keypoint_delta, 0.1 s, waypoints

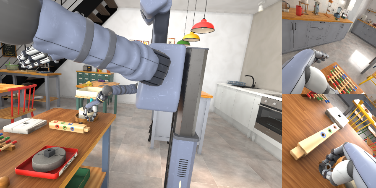R -318 376 919, 0 100 1, -99 0 -15, 13, tips 16 33 124, 24 60 125, 6 62 125, -10 41 57, -22 41 51. L -365 5 529, -72 58 37, 46 0 89, 96, tips 15 12 123, 21 -106 124, 4 -106 125, -13 -107 122, -28 -104 102. Base. Camera 436, 1 19 98, 100 -8 0

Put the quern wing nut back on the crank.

R471442553485500500511500504t501527489i498489496m499485493r500502499l500500500 L500500500 B500500500
